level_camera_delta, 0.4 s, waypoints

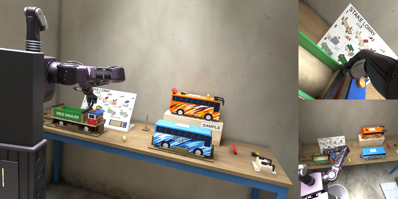R -378 406 1504, 0 100 0, 28 0 96, 0, tips 13 36 103, 21 41 105, 4 41 105, -9 35 51, -18 33 46. Base. Camera 1358, 2 20 98, 99 -11 0

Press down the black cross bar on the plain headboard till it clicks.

R502506505500500500500t501502499i500499500m500500500r500501500l500500500 B500500500
